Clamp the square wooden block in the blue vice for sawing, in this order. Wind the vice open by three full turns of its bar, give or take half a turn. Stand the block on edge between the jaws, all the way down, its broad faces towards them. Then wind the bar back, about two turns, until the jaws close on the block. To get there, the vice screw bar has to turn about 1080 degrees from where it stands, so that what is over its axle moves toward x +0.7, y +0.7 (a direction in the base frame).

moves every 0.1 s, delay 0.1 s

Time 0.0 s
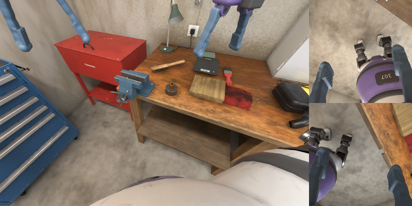C549 R543536327500600500593500536100e613481288 L450528318500600500593500536100e399486258

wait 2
R502500502500501500500
R506499504501503501500
R510499507501505503500
R514499510502506503500e511507493
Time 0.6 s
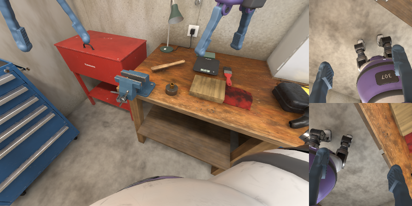C549 R545536328499600501595501533100e615482287 L450528318500600500593500536100e399486258

R517500512502508504500e512507490
R519500514502509505500e515511490
R523501515502510505500e518515491
R527504516502512506500e520518491
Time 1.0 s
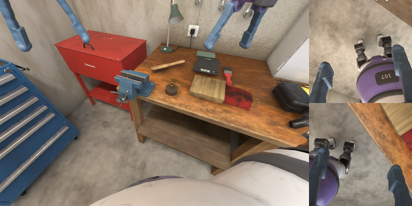C549 R553535334492600504598507521100e621486284 L450528318500600500593500536100e399486258

R528507517502513507500e521521490
R529509517501513507500e520524491
R530513517500513508500e519528493
R528518518500513508500e519531494
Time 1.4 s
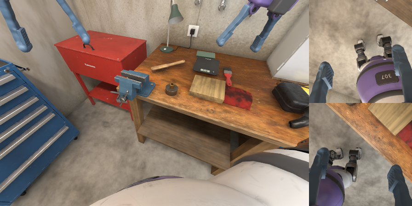C549 R566539341482598508598518502100e630496280 L450528318500600500593500536100e399486258

R526523517499512508500
R522527517498511508500
R516531517498510508500e512537504
R510535516497509507500e509539508
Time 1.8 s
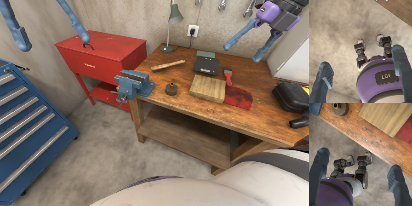C549 R576550349470595511594531484100e637511279 L450528318500600500593500536100e399486258

R503538516496507506500e505541514
R495540516496505506500e501538517
R486540516496504505500e498535520
R479539515496502503500
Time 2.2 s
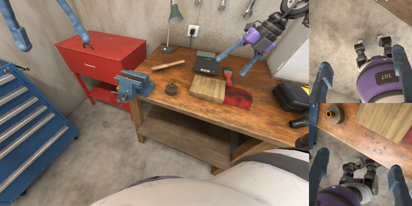C549 R576567356461592508588539473100e640529284 L450528318500600500593500536100e399486258

R473537514496499501500e488531528 Le500500500
R469535513497498500500e485526530
R464530512499497498500e482519531
R463529510499496496500e479514532
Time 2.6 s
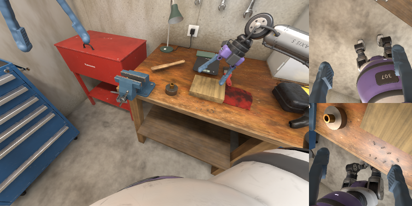C549 R565581361459591503587540472100e635543296 L450528318500600500593500536100e399486258

R462524510501494495500e477508532
R463520509502494494500e476504530
R466517509503494493500e474500529
R469514508504494492500e474496527
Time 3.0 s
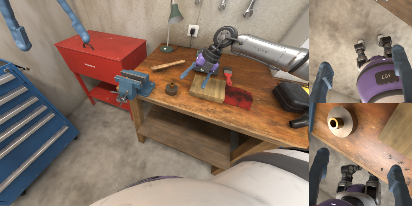C549 R547593366468595500593532480100e625547310 L450528318500600500593500536100e399486258

R472511509505494491500e476490524
R476508509506494491500e477488521
R480505509506495491500e478487518
R484503509506495491500e479486516
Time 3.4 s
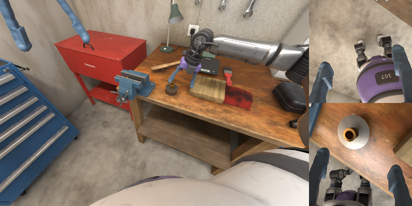C549 R535598370481598505598520491100e614543321 L450528318500600500593500536100e399486258

R487501509507496492500e481486514
R489500509507497492500e483486510
R492499509506497493500e484486509
R495498508505497494500e486487507
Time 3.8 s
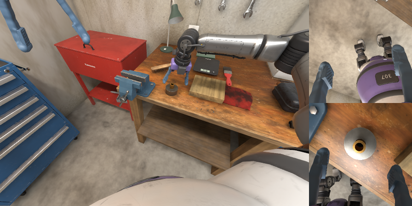C549 R530598374493599514600508498100e604537328 L450528318500600500593500536100e399486258

R496498507505498495500e489489505
R497498505504499496500e493492503
R499498503502499498500
R500499502501499499500
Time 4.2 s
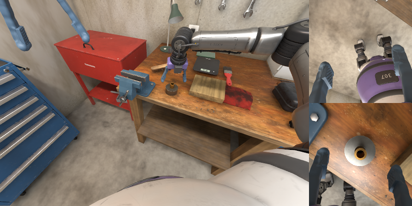C549 R528597377499598520600501501100e600532330 L450528318500600500593500536100e399486258

hold
hold
L501503500501499499460
L503508501503498497460
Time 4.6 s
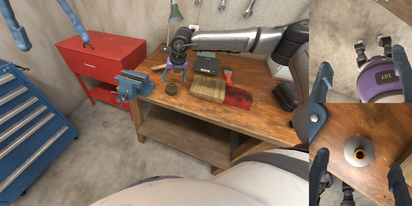C549 R528597378500598521600500502100e599532330 L450528318500600500593500536100e399486258

L504515503507497494460
L506521504510495492460
L507525504511494490460
L508527505512494489460e478512489
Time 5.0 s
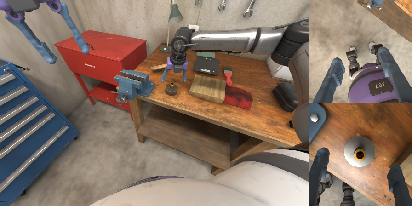C549 R528597378500598521600500502100e599532330 L453535319509599512590486541054e393489256

L508529506513494488460e479513488
L508528505513494488480
L508528505512493488500
L508527505513493489500
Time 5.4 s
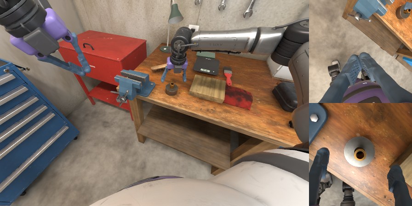C549 R528597378499598521600500502100e599532330 L456548322524592532582463544000e384495251

L508527505513494489500
L508527505513494488500
L508528505513493488500
L508528505513493489500
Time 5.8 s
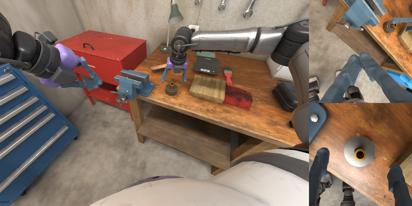C549 R528597378499598521600500502100e599532330 L460560324535578552569441543000e378501248

L508527505512494489500
L508527505512494489500
L507527505513494488500
L506524505513494489500
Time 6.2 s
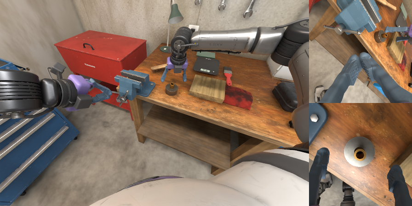C549 R528597378499598521600500502100e599532330 L463573326541561568554424536000e374514251

L504517504510495492500
L503509503507497495500
L503506501505498497500
L503507501504498497500e499533497
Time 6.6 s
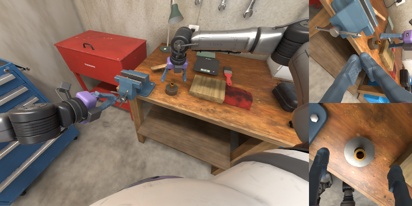C549 R528597378499598521600500502100e599532330 L465580327542547578542414528000e370536252

L504507501503499496500e500548492
L505506501504499496500e503564486
L502506501504498497500e509574479
L502508502504498497500e518578475
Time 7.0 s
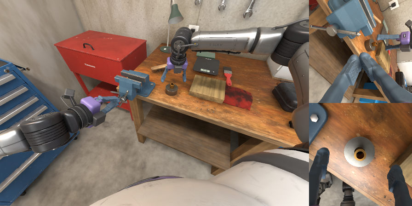C549 R528597378500598521600500502100e599532330 L467583327543540581537410525000e371556249

L503509503504498497500e528578471
L502510503504498497500e538575468
L502510503504498497500e545568467
L501511503504497497500e551560466
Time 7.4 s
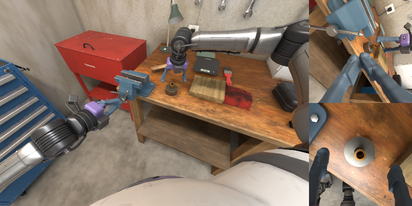C549 R528597378499598521600500502100e599532330 L468586328542535584533408521000e382589237

R500500500 L501510503504497497500e551548469
L501510503504498497500e548537472
L504517509503498497500e546528478
L509527518503497497500e545521487
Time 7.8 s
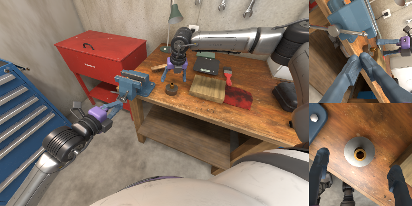C549 R528597378500598521600500502100e599532330 L468591330541527587528405517000e403611224

L510526520503498498500e535514495
L507518514e519507500
L504509507
hold
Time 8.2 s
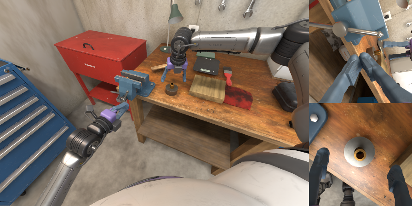C549 R528597378500598521600500502100e599532330 L472601337540524588525404515000e417617221

hold
hold
hold
R500505500 L502501505
R500511500 L504502510
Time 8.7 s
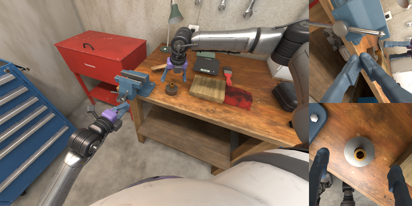C549 R528597378499598521600500502100e599532330 L472601338540524588525404515000e418617221

R499519501 L506503513
R499525501 L506504513
R500525502 L506504514e512501510
R500522502 L507504514
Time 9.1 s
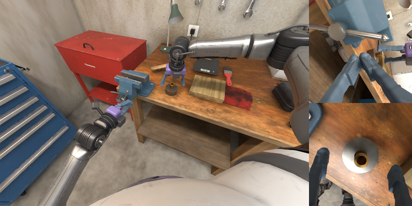C549 R528606378500598520600500502100e598535331 L475603343540524588525404515000e420617226

R500519503 L506503512
R500518503 L505502510
R500515503 L503501506
R500510502
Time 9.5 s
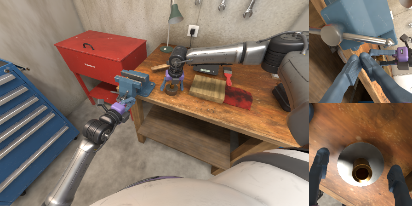C549 R528615379500598520600500502100e597539332 L477604349540524588525404514000e424617230

R500505501
hold
hold
R500500500
R500500500500500500460 L499499500
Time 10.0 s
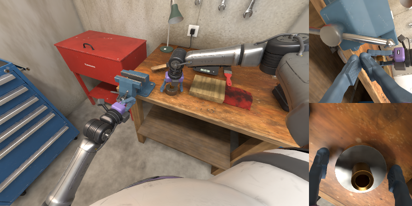C549 R528617380500598521600500502100e596540332 L477604349540524588525404515000e425617231

R500500500500500500460 L496492501
R500500500500500500460 L492484504
R500500500500500500460 L483479508
R500500500500500500490 L473478512
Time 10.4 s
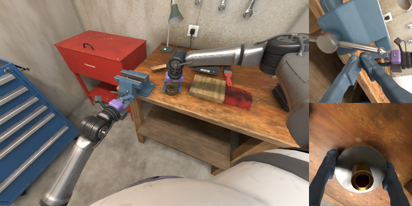C549 R528617380500598521600500502074e596540332 L475600350540524588525404515000e423616232

R500500500500500500490 L464483516
R500499500500500500490 L461492517
R501494499 L461507517
R504486498 L465521515
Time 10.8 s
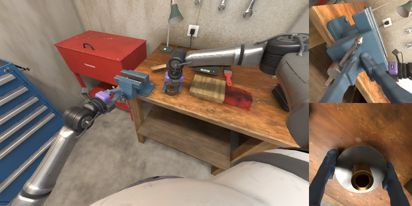C549 R528617380500598521600500502074e596540332 L461596356541524588525404515000e411611237

R508475496 L473533510
R512470492 L484540505
R522471486 L498544499
R532479481 L510546494
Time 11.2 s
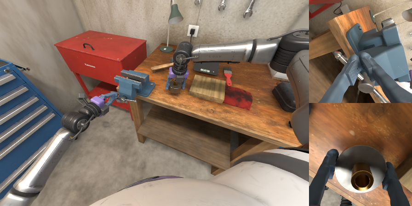C549 R533608377499598521600500502074e601537330 L453608359540523589525404514000e404608236

R540489477e539495473 L523538489
R545495474e540497468 L532529485
R547497472 L538515483
R548498472 L543502481e548520483
